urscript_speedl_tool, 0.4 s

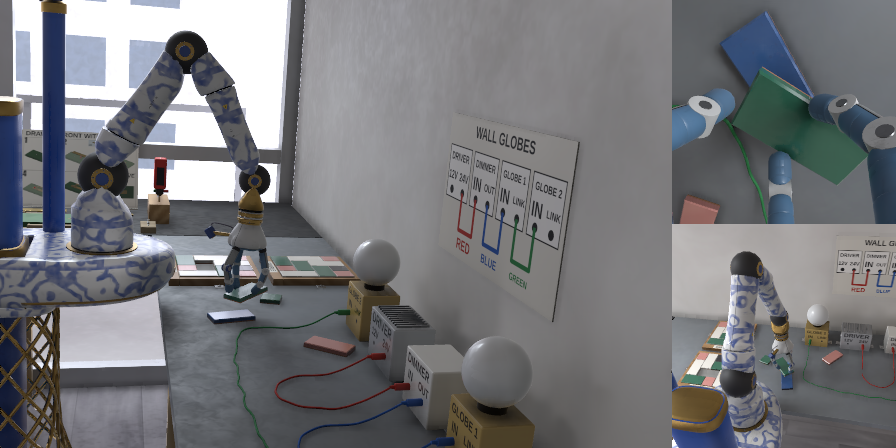R -179 556 1767, -5 99 -9, 54 10 83, 54, tips 0 -45 147, 27 12 151, -28 12 151. Base. Camera 638, 2 22 98, 100 -8 0

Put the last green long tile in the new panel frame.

speedl(in_tool([0.228, 0.194, -0.019, 0.01, -0.06, -0.71]), a=5)
rq_move(184)
set_thumb([0.000, 0.000, 0.000])
set_index([0.000, 0.000, 0.000])
set_middle([0.000, 0.000, 0.000])
set_base([0.000, 0.000, 0.000])
